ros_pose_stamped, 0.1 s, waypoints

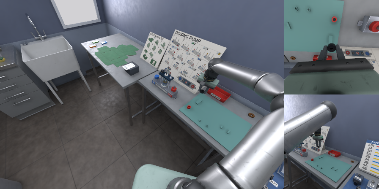R 654 -102 156, 12 -7 -99, 48 88 0, 28. Base. Camera 9 169 729, 65 17 -74, 25 -97 0
pose: {position: {x: 0.6540, y: -0.1024, z: 0.1564}, orientation: {x: 0.249, y: 0.966, z: -0.020, w: 0.067}}
gripper: {position: 0.0284}
base: {forward: 0.0000, left: 0.0000, turn_left: 0.000}

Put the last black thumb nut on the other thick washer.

pose: {position: {x: 0.6852, y: -0.0299, z: 0.1797}, orientation: {x: 0.168, y: 0.983, z: -0.013, w: 0.070}}
gripper: {position: 0.0244}
